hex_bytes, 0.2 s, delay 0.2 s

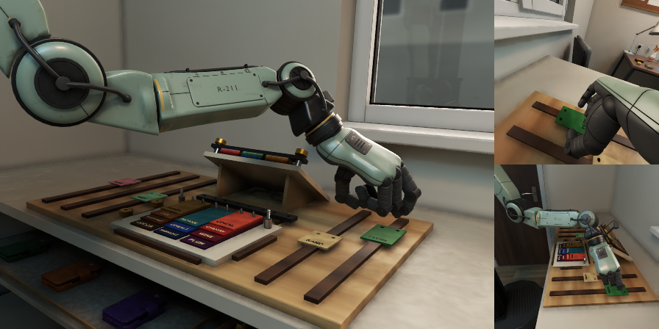R 231 212 682, 22 93 30, 80 0 -60, 35, tips 21 19 135, 20 93 137, 8 52 89, -14 49 80. Camera 277, 0 20 98, 100 -3 0

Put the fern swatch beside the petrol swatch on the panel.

7E680B86480C8137FCB25800800800800800800800800800800800800
